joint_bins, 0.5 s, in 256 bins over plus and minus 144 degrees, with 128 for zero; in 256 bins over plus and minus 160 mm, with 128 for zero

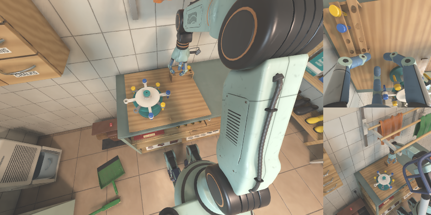R joints 3 20 83 1 65 -146, 525 -27 145, 0 1 -100, -79 61 0, 35, tips 0 -26 147, 22 13 146, -22 13 146. Torso joints 124. Base. Camera 53 194 596, 48 -12 -87, -25 -97 0

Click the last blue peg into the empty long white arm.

134 143 105 129 136 116 62 128 128 128 128 128 128 128 128 128 128 128 128 128
